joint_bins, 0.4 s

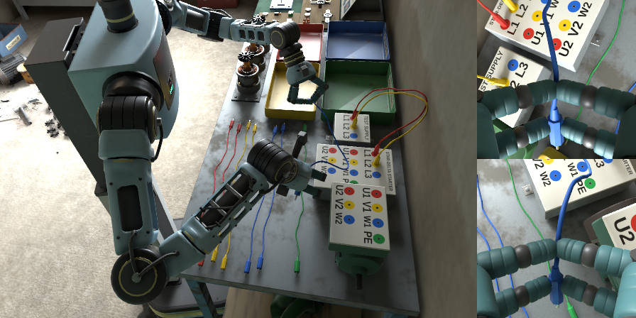R joints -8 58 0 135 64 -72 74, 418 -221 189, 41 38 -83, 79 -61 10, 0, tips 19 -6 108, 19 6 109, -19 11 109, -19 -11 108. L joints 36 40 -46 110 61 -68 55, 500 70 168, 31 -52 -80, -95 -18 -24, 0, tips 19 5 109, 19 -6 108, -19 -12 108, -19 11 108. Torso joints 782. Base. Camera 284 -753 894, -2 66 -75, 99 -7 -9

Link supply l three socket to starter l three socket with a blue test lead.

167 87 91 109 83 150 157 0 128 128 128 128 128 128 128 128 128 128 128 128 116 113 143 113 118 172 140 0 128 128 128 128 128 128 128 128 128 128 128 128 128 128 128 128
